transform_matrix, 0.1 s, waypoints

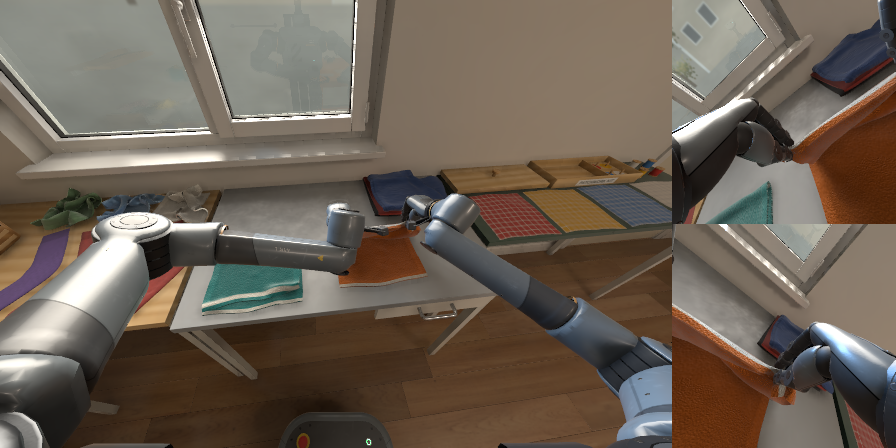R 636 -226 886, 23 4 -97, 96 12 24, 1, tips 17 38 125, 24 56 126, 6 54 126, -13 48 121. L 603 -19 887, 24 3 -97, -96 -12 -24, 0, tips 14 -38 125, 24 -54 126, 6 -56 126, -13 -48 121. Base. Head 0 45. Camera 132 0 1379, 71 0 -71, 0 -100 0
right matrix: -0.130 0.963 0.234 0.636 0.991 0.124 0.041 -0.226 0.011 0.237 -0.971 0.886; gripper: 0.001; thumb: 0.017 0.038 0.125; index: 0.024 0.056 0.126; middle: 0.006 0.054 0.126; ring: -0.013 0.048 0.121
left matrix: 0.124 -0.962 0.242 0.603 -0.992 -0.119 0.035 -0.019 -0.005 -0.245 -0.970 0.887; gripper: 0.000; thumb: 0.014 -0.038 0.125; index: 0.024 -0.054 0.126; middle: 0.006 -0.056 0.126; ring: -0.013 -0.048 0.121
base: 0.000 0.000 0.000
head: -0.002 0.786

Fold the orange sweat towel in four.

right matrix: -0.130 0.965 0.229 0.589 0.992 0.124 0.039 -0.234 0.010 0.232 -0.973 0.845; gripper: 0.000; thumb: 0.019 0.063 0.115; index: 0.023 0.041 0.120; middle: 0.006 0.046 0.122; ring: -0.012 0.048 0.121
left matrix: 0.124 -0.963 0.241 0.556 -0.992 -0.119 0.036 -0.027 -0.006 -0.244 -0.970 0.846; thumb: 0.019 -0.064 0.115; index: 0.023 -0.039 0.120; middle: 0.006 -0.046 0.121
head: -0.004 0.787
